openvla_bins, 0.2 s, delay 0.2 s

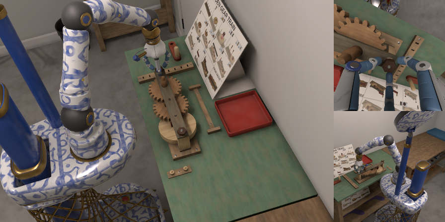R -34 -180 1649, 13 64 76, -13 -75 65, 41, tips 0 -28 146, 25 14 147, -25 14 146. Base. Camera 2092, -13 -65 -75

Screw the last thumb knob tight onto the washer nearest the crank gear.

128 128 128 116 71 61 73 128 128 128 128 128 128 128 128 128 128 128 128
